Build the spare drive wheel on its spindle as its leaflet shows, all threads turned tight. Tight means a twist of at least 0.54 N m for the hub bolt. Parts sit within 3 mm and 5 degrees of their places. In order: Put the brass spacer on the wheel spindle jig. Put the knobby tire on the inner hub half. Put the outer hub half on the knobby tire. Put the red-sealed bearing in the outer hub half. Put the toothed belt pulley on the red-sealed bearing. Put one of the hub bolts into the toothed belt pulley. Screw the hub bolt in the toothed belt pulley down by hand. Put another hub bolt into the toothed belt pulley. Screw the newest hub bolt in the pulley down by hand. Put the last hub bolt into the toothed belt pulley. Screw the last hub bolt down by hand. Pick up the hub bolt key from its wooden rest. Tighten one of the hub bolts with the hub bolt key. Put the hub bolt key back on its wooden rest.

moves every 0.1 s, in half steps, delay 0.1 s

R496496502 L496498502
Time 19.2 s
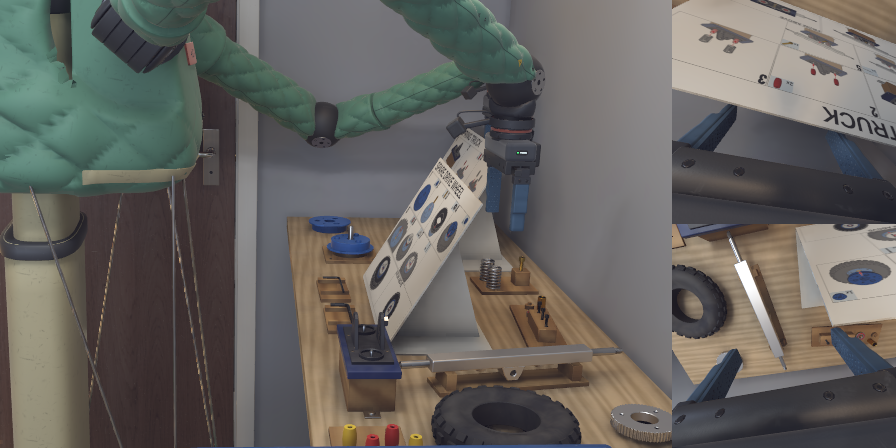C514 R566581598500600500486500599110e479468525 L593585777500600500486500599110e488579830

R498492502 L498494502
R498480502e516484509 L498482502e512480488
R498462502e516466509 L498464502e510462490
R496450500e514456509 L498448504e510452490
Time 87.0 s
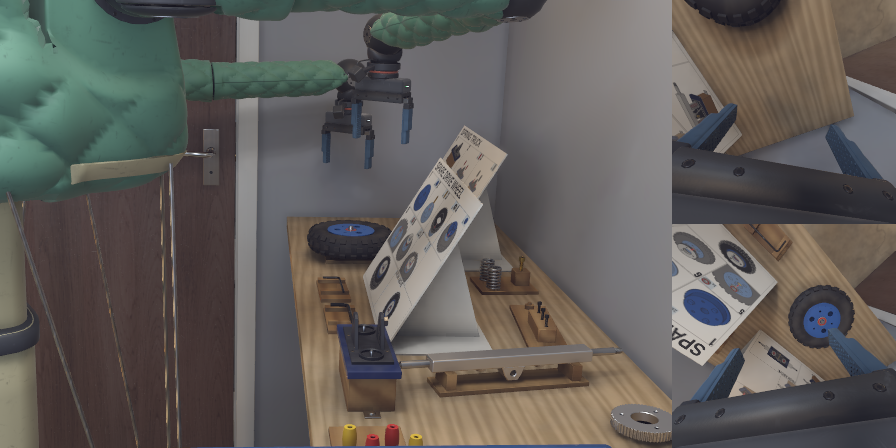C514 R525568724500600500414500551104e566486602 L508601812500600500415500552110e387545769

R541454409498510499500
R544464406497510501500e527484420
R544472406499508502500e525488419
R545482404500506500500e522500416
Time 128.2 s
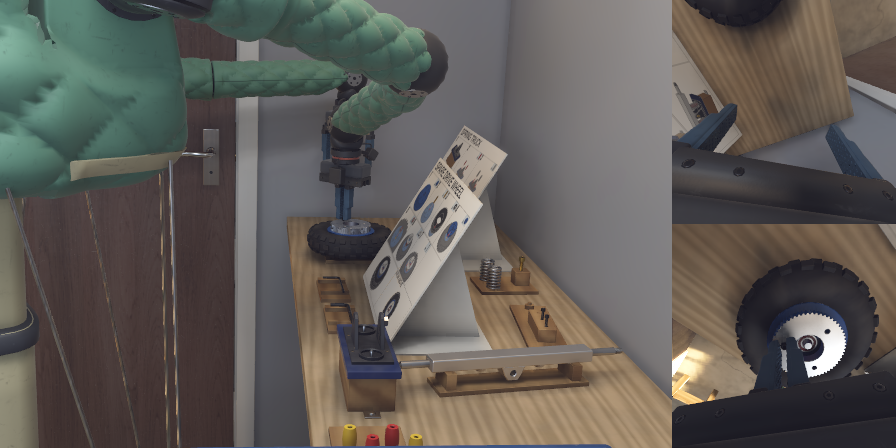C514 R505623761500600500585500447007e530523644 L508602812500600500414500552110e387544769

hold
hold
R497496497500544500500
R497496497500586500500e478518514
R497496497500600500500
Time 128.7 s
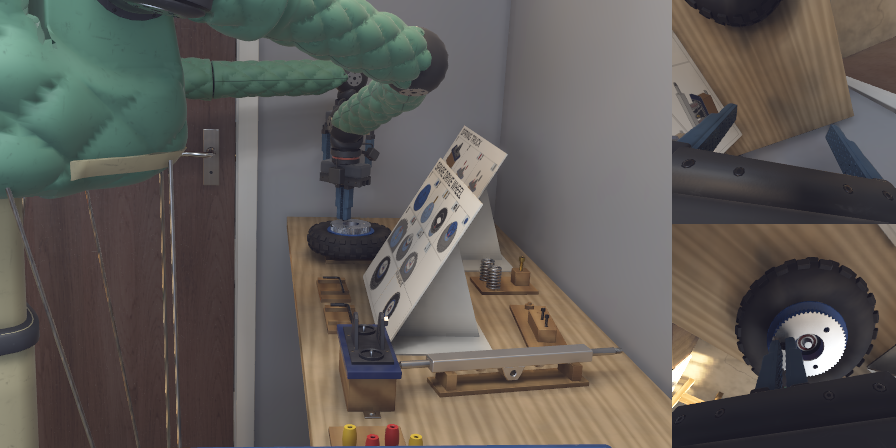C514 R505623761500600500571500429006e530523644 L508602812500600500415500552110e387544769

R497496497500602500500e477516516
R497496497500602500500
R497496497500598500500
R497496497500600500500e477520512
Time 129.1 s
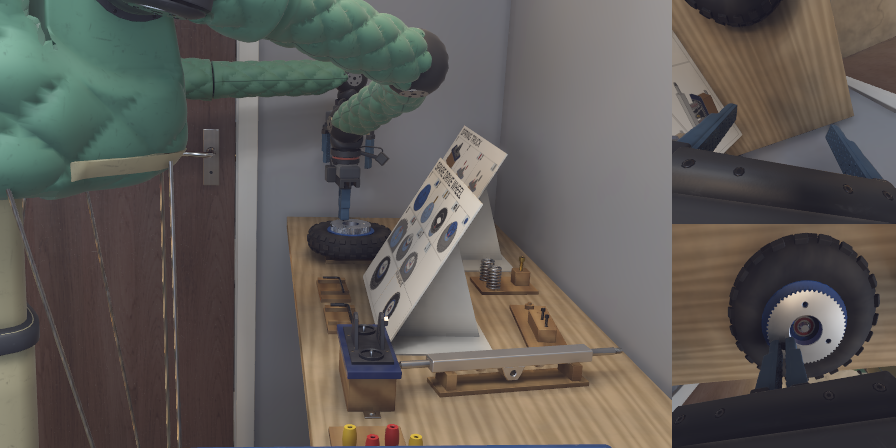C514 R505624761500600500501500400006e530525643 L508602812500600500415500552110e387545769

R497496497500602500500
R497496497500600500500e477518512
R497496497502600501500
R497496497500600500500e477520512
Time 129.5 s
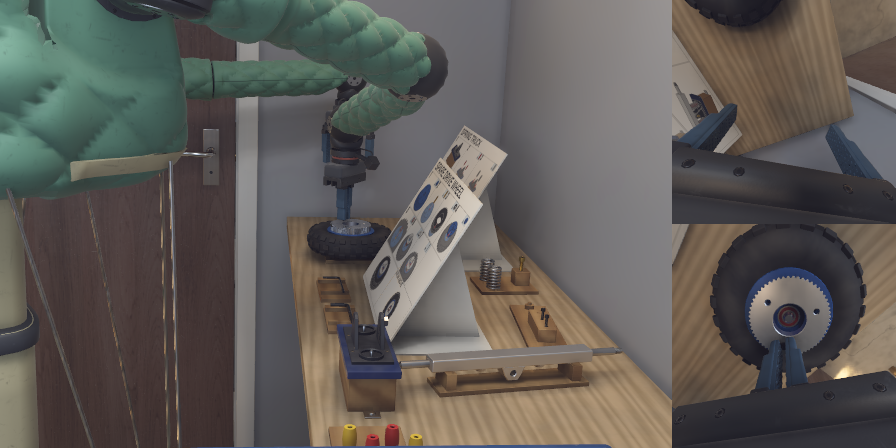C514 R505624761500600500432500427006e530526643 L508602812500600500414500552110e387544769

R497496497500602500500
R497496497500600500500e477518512
R497496497502602501500
R499496497502600501500e478520514
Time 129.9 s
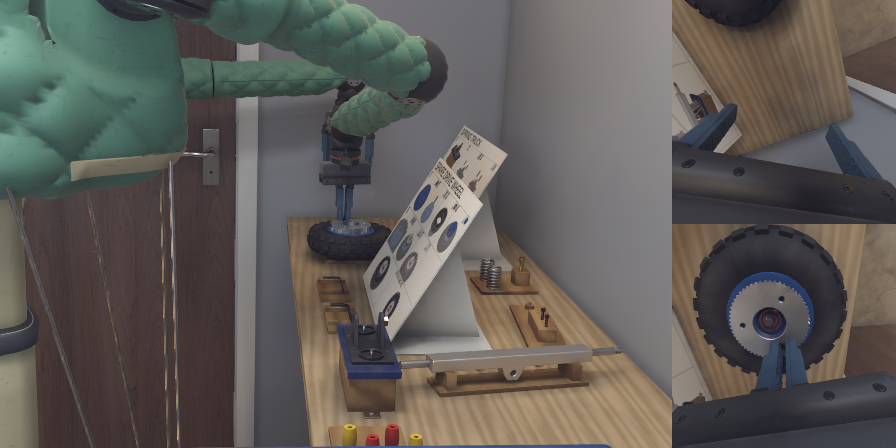C514 R505624761500600500400500496006e530527642 L507602812500600500414500552110e387544769

R499496497500600500500
R499496497500600500500e476520514
R499496497502600501500
R499496497502602501500e479518513
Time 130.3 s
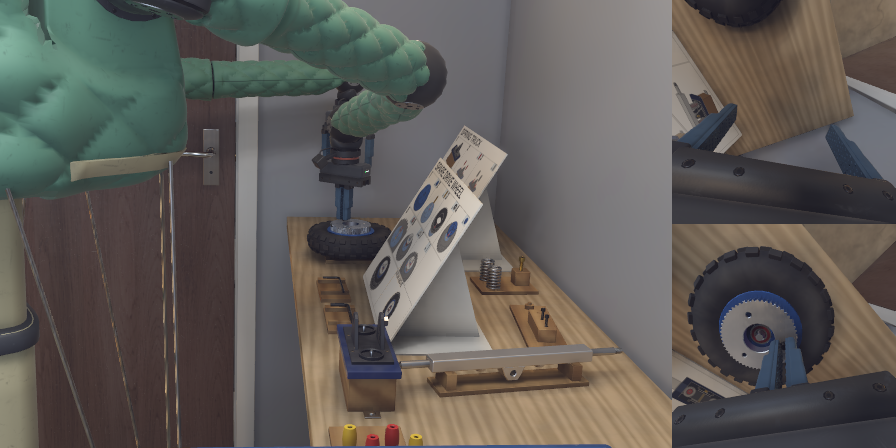C514 R505624761500600499425500566006e530529641 L507602812500600500414500552110e387545769

R499498497500600500500
R499498497500600500500
R499496497502600501500e479524508
R499498497502602501500
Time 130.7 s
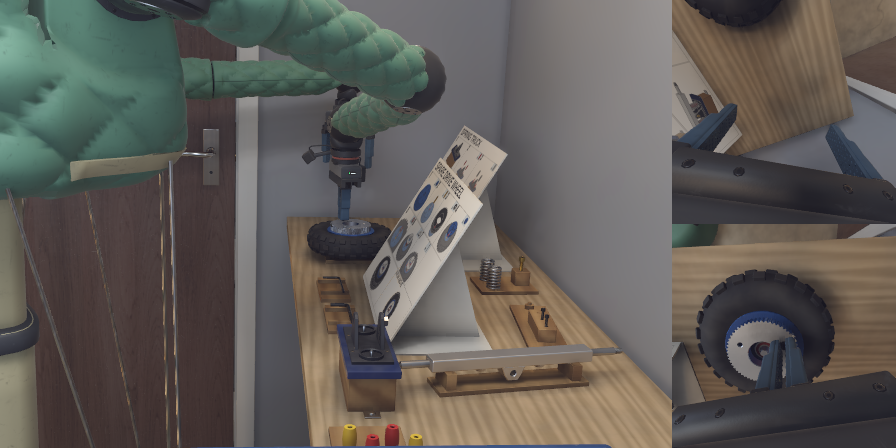C514 R505624761500600499492501600006e529532641 L507602812500600500414500552110e387544769

R499498497500602500500e476518514
R499498497500602500500
R497498497501592498510
R497496497501558498509
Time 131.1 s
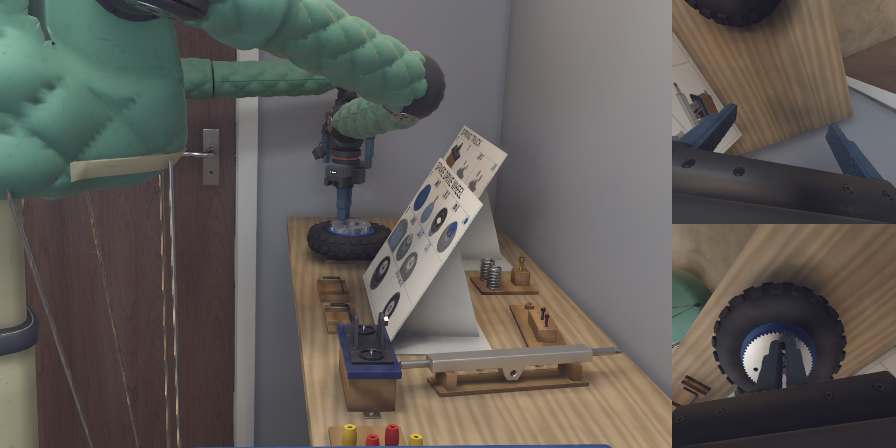C514 R505624761500600500564500577006e529535640 L508602812500600500415500552110e387545769

R500498496
hold
R500496496500492500500e479502517
R499496497500458500500e479494521
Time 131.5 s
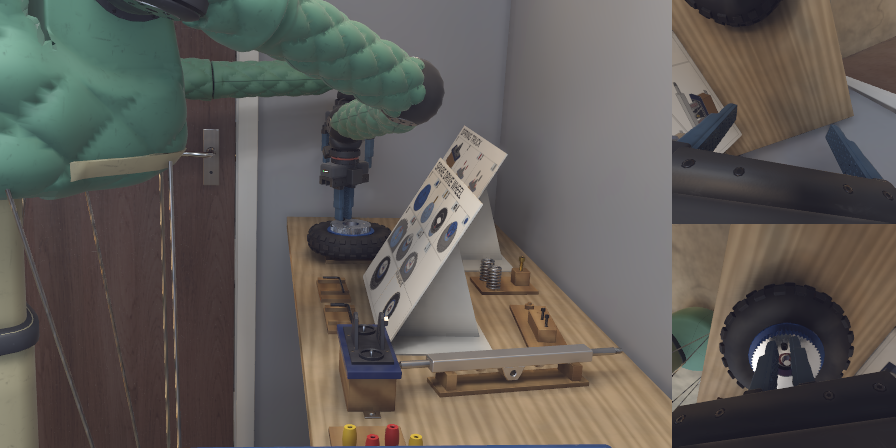C514 R505624761500600500575500566015e529535640 L507602812500600500414500552110e387545769

R499496497500420500500
R499496497500400500500
R500496496500398500500e482498516
R500496496499398502500
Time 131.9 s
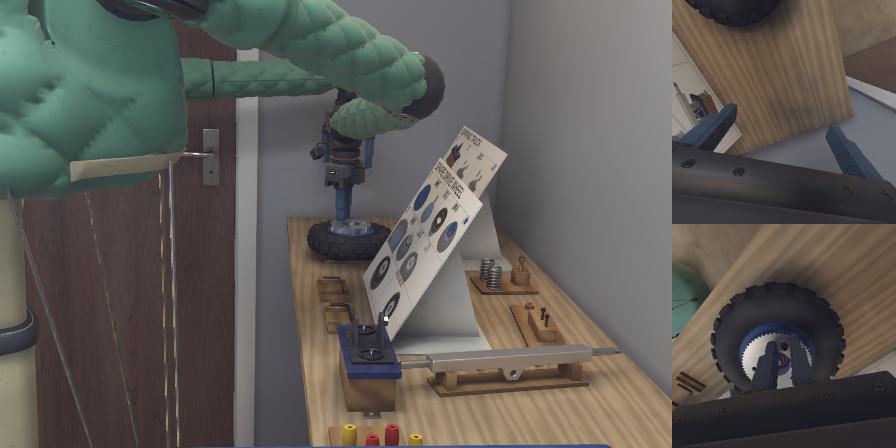C514 R505624761500600500525500597015e529532640 L507602812500600500414500552110e387544769

R499496497499400502500e479492521
R499496497500402500500
R501494498500402500500
R499496497500398500500e478500519
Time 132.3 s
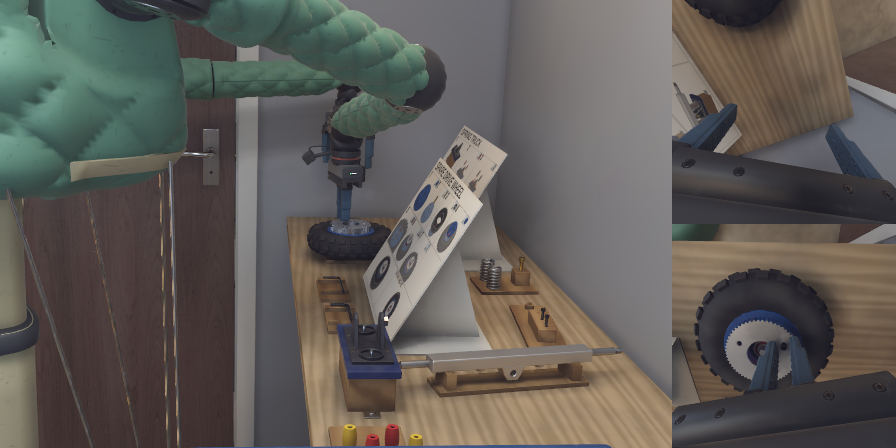C514 R505624761500600500451500587015e529530641 L507602812500600500414500552110e387545769

R499496497502398501500
R499494497500398500500
R500496496500402500500e478502519
R500496496500398500500
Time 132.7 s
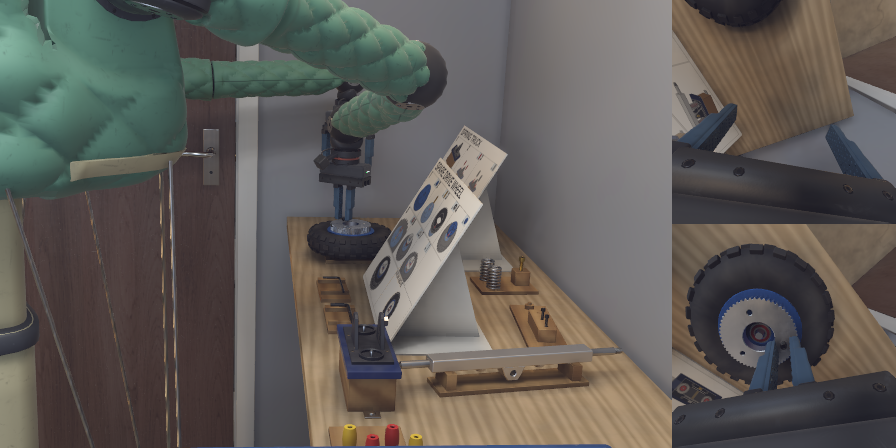C514 R505624762500600500404500529015e530528642 L507602812500600500414500552110e387544769

R500496496500398500500e478502519
R497498497500400500500
R499496497500400500500e478502521
R497496497500398500500
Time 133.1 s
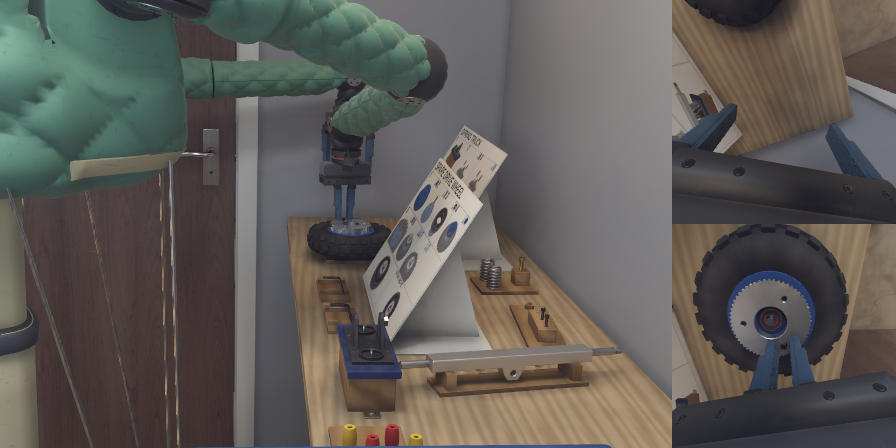C514 R505624761500600500411500454015e530526643 L507602812500600500414500552110e387545769

R499494497500398500500
R499496497500402500500e477508516
R499496497500402500500
R499494497500400500500e477506516
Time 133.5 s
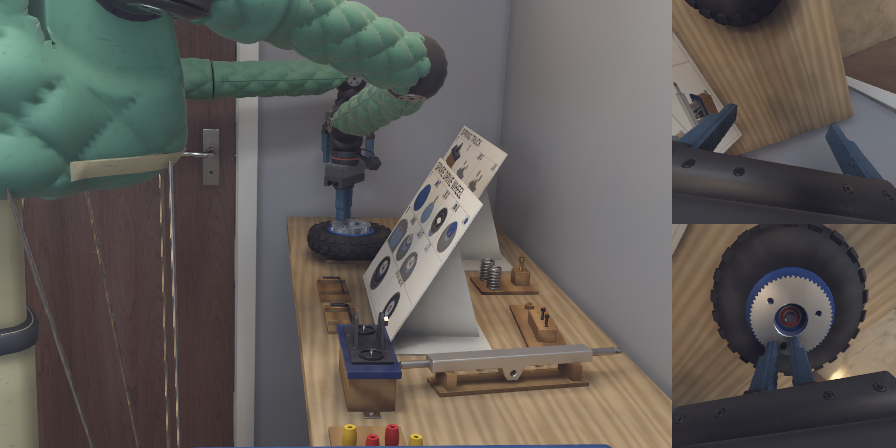C514 R505624762500600500469499405015e530525643 L507602812500600500414500552110e387545769

R500496496502400501500
R500496496502398501500e482504516
R500498496500398500500
R499496497500400500500
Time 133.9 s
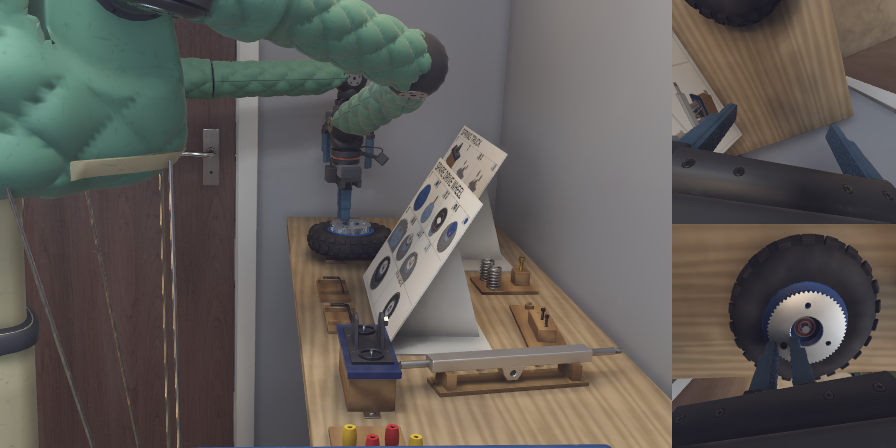C514 R505624761500600500544500410015e530523644 L507602812500600500414500552110e387545769

R499496497500406500500e477510518
R499496497500442500500
hold
hold
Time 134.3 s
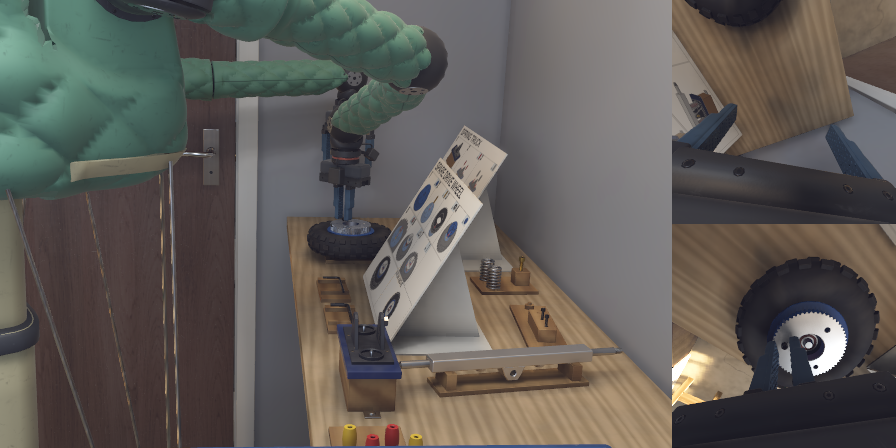C514 R505624762500600499584500446015e530523644 L507602812500600500414500552110e387545769

R500496496503500499485
hold
R500496496500500500500
hold
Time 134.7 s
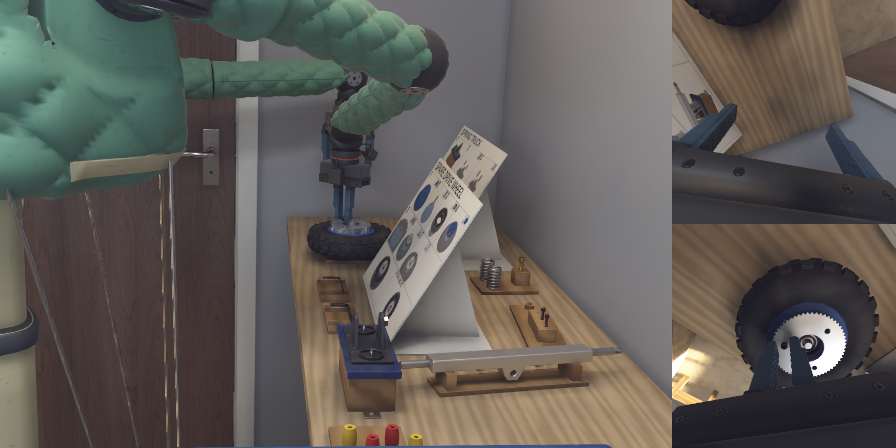C514 R505624761500600500584500446008e530523644 L508602812500600500414500552110e387545769

hold
hold
hold
hold
R499496497500542500500
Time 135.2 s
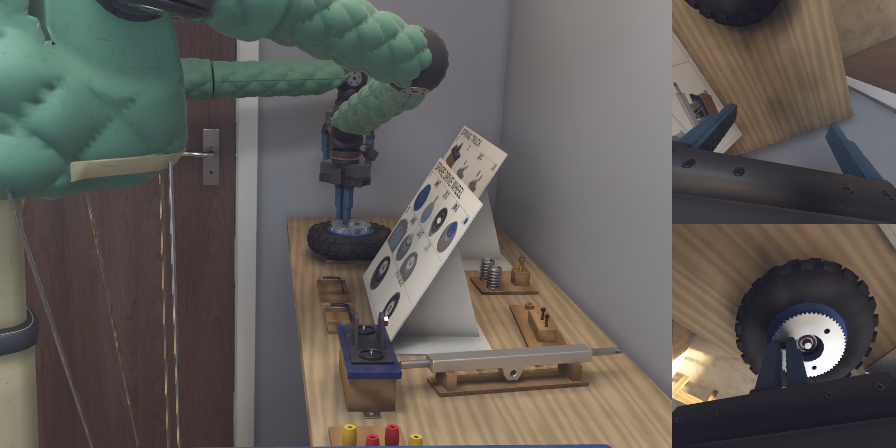C514 R505624761500600500584500446007e530522644 L508602812500600500414500552110e387545769

R499496497500586500500
R499496497500600500500e476518514
R499496497500598500500
R499496497500600500500e476518514
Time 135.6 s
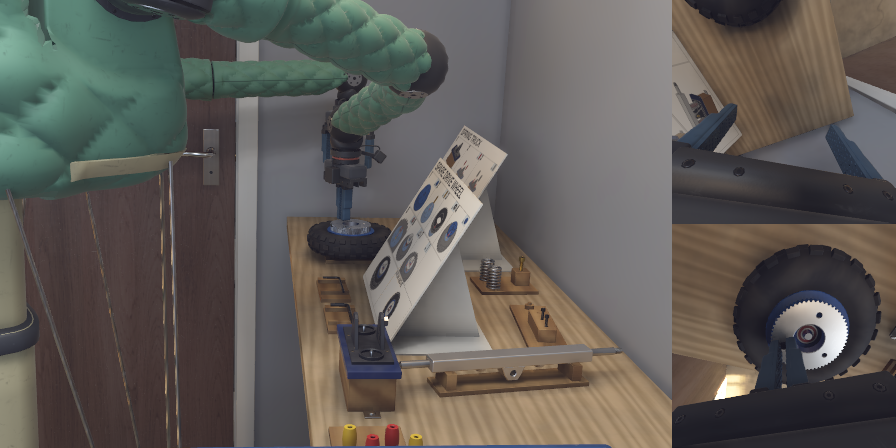C514 R505624761500600499539500408007e530524643 L507602812500600500414500552110e387544769

R499496497501600498500
R499496497501602498500e479516513
R499496497502602501500
R499496497502600501500e479518513
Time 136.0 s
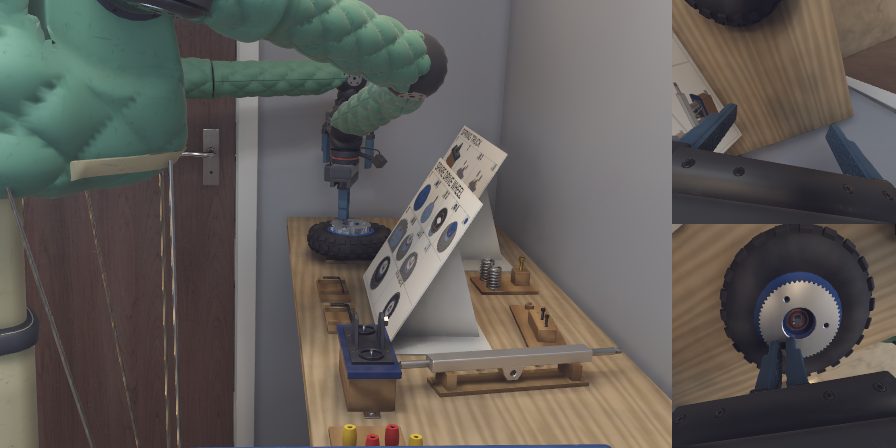C514 R505624761500600500464500407007e530525643 L507602812500600500415500552110e387545769

R499496497500602500500
R497496497500598500500
R497496497500602500500e477522512
R497496497500602500500e477512516
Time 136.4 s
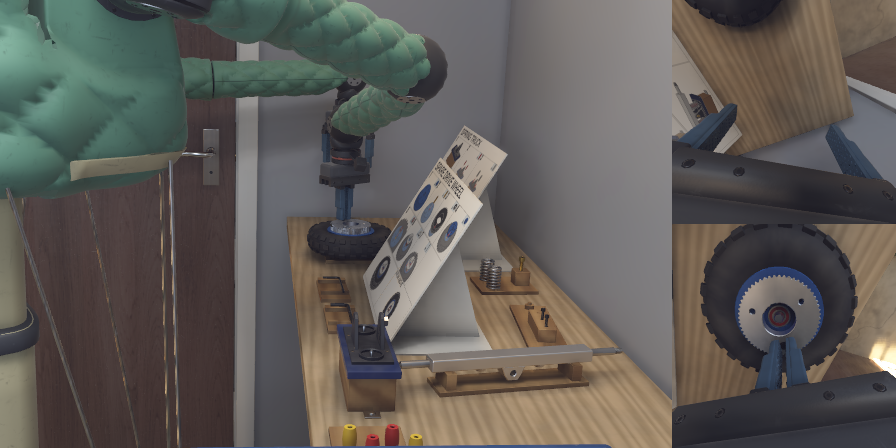C514 R505624762500600500409500458007e530527642 L508602812500600500415500552110e387544769

R497496497500602500500
R497496497500600500500
R497496497502600501500e478522510
R497496497502602501500
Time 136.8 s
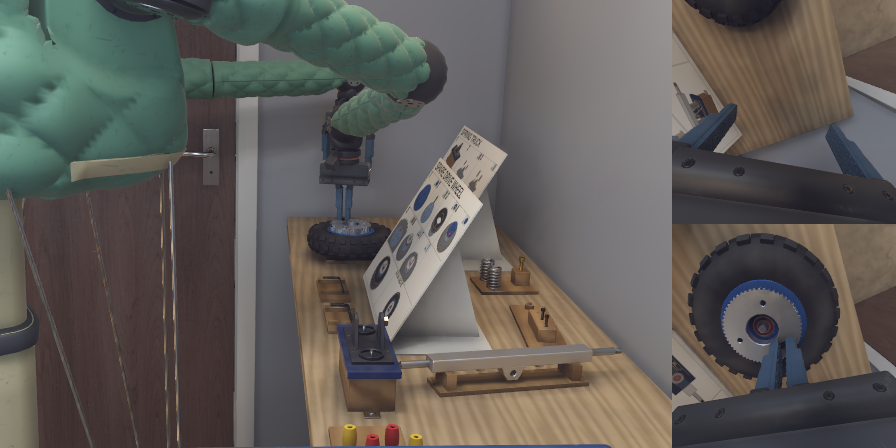C514 R505624762500600499406500534007e530528642 L508602812500600500415500552110e387544769

R497496497500600500500e475522511
R497496497500600500500e477518512
R497498497502600501500
R497496497502600501500e479518513
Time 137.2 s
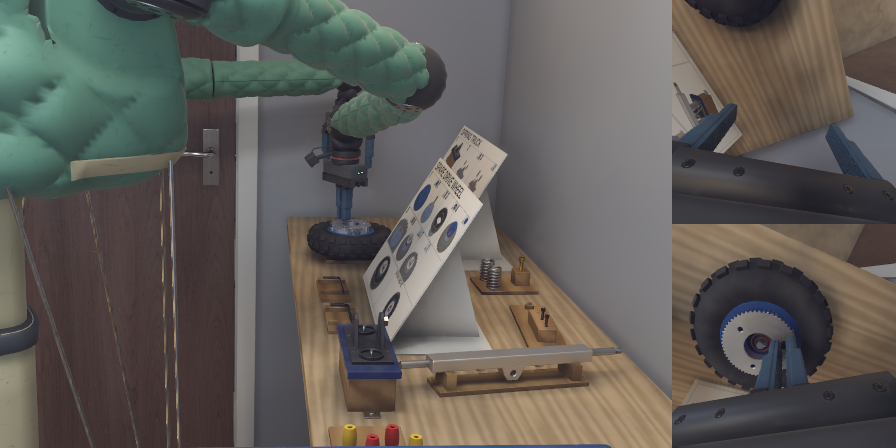C514 R505624761500600500457500590007e530531641 L508602812500600500415500552110e387544769

R497496497500598500500
R497498497500602500500
R497498497502600501500e477522512
R497498497502600501500
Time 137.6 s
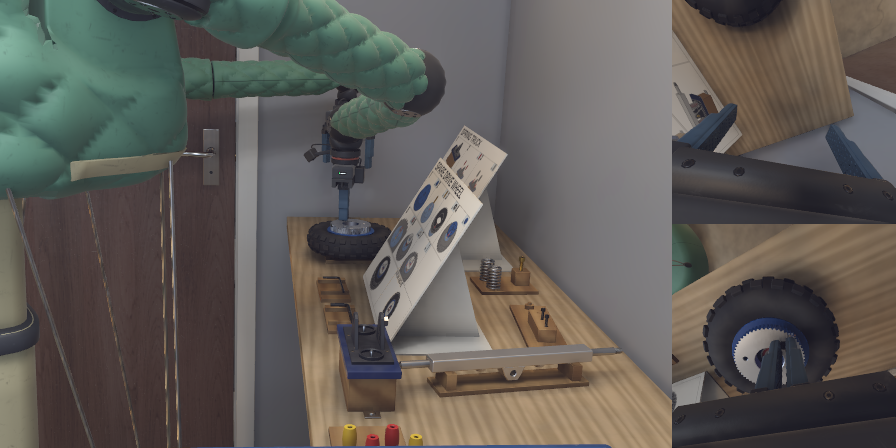C514 R505624761500600499531500595007e529533640 L508602812500600500415500552110e387544769

R497498497502594501510e477520512
R497496497502556501508
R497496497500518500500
R499498497
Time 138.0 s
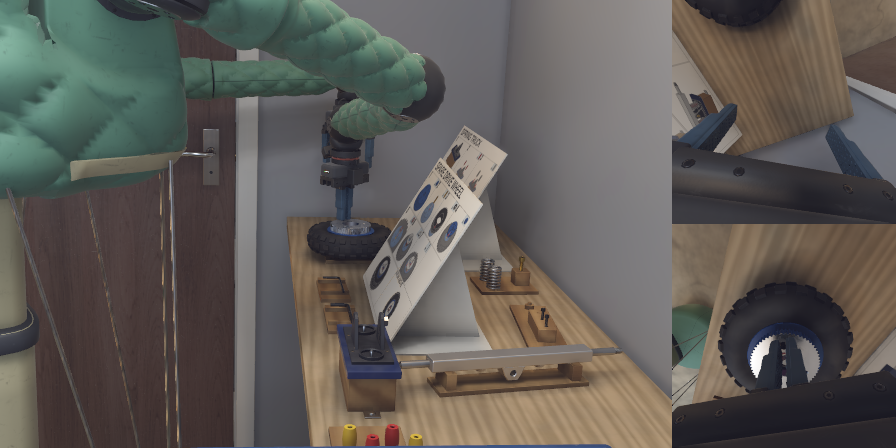C514 R505624761500600500576500566017e529534640 L507602812500600500414500552110e387544769

R501498498500494500500
R500496496502458501500
R500496496502418501500e484498517
R502496496500404500500
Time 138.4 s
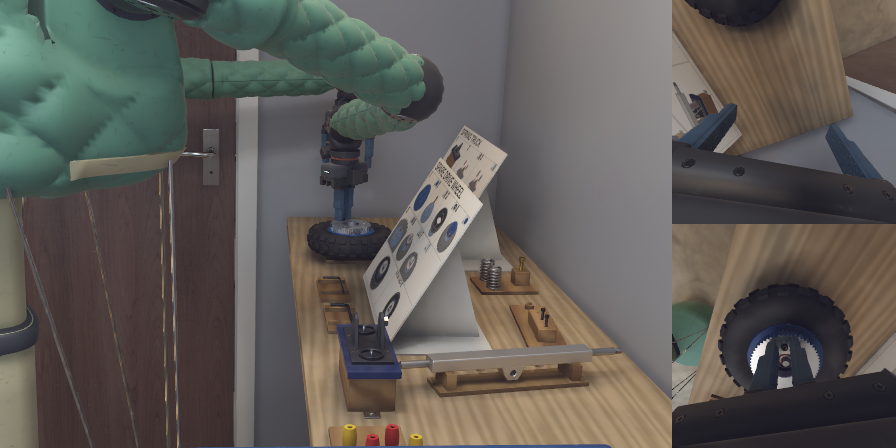C514 R505624761500600500559500580015e529533640 L507602812500600500414500552110e387544769

R499494497500400500500
R499496497500398500500e479496521
R500496496500400500500
R499494497500400500500e479496521
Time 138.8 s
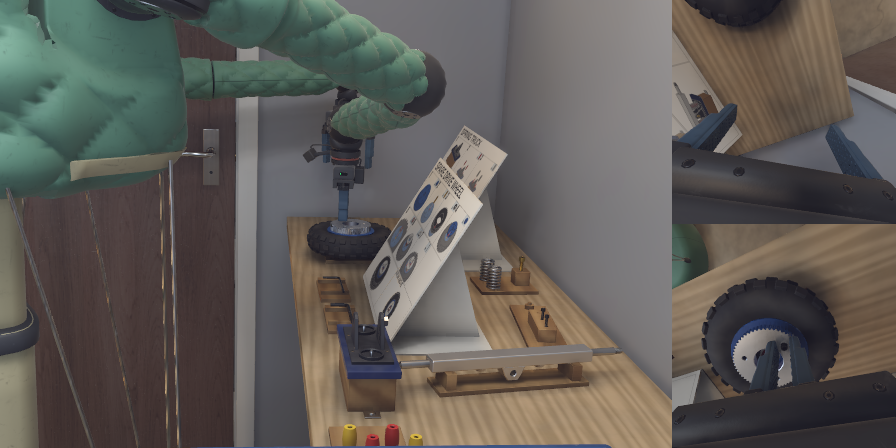C514 R505624762500600500487500599015e530531641 L508602812500600500414500552110e387544769

R500498496500398500500
R499496497500398500500
R500496496500398500500e479498521
R499496497500400500500
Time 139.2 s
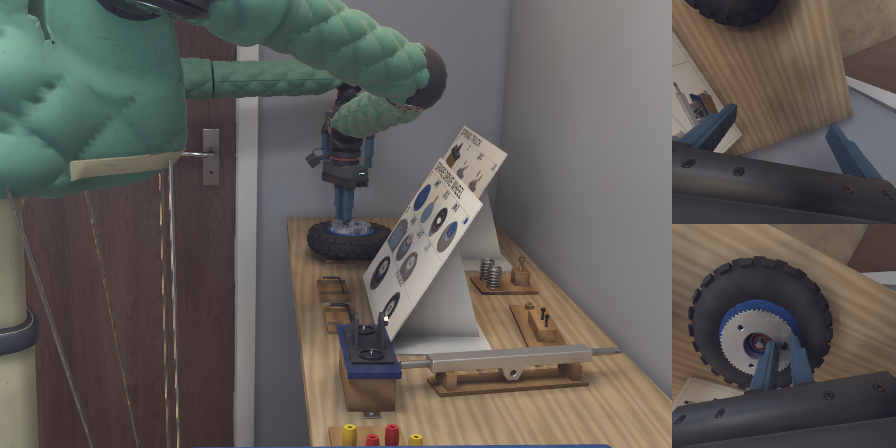C514 R505624761500600500421500562015e530528642 L507602812500600500414500552110e387544769

R499494497500400500500
R497496497500398500500e478504519
R499496497500400500500
R499496497500400500500
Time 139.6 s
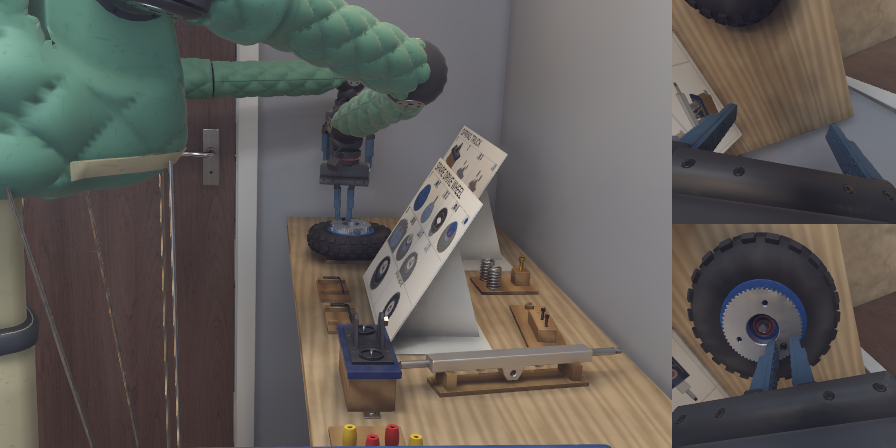C514 R505624761500600500400500490015e530527642 L507602812500600500414500552110e387545769

R500498496500398500500e477506516
R500496496500400500500
R499494497500400500500e478500521
R499496497500400500500
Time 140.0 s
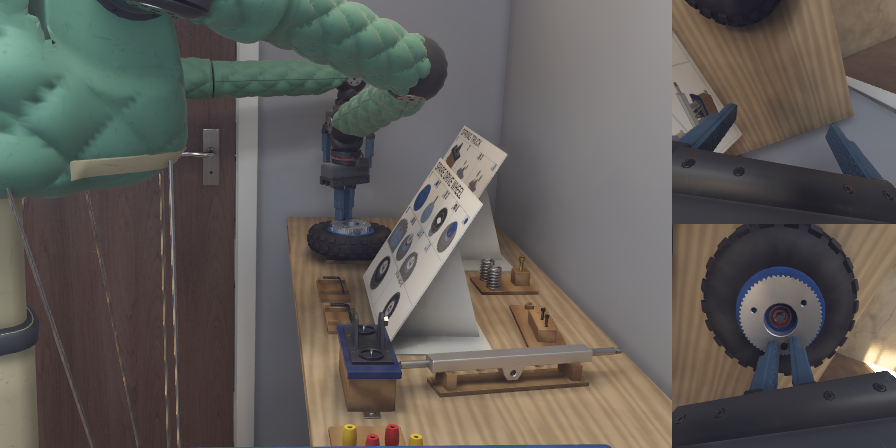C514 R505624761500600499435499424015e530525643 L508602812500600500414500552110e387545769

R499494497500398500500
R500496496500400500500e478510514
R499496497502400501500
R499496497502398501500e479506517
